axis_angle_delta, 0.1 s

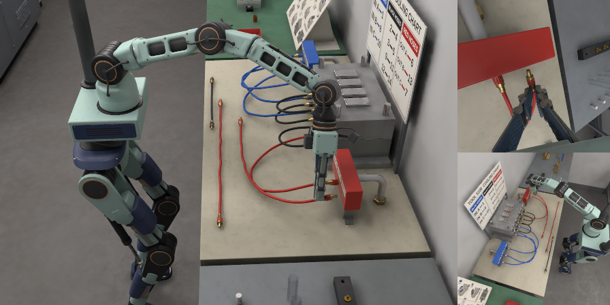R 629 -388 92, -6 -38 -92, 0 -93 38, 10. Base. Camera 384 -1483 1095, 0 79 -61, 100 -2 -3

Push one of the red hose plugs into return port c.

position: 0.1 -0.1 0.0; rotation: -0.78 0.48 -0.40 0.8; gripper: 0.0
base: 0.0 0.0 0.0
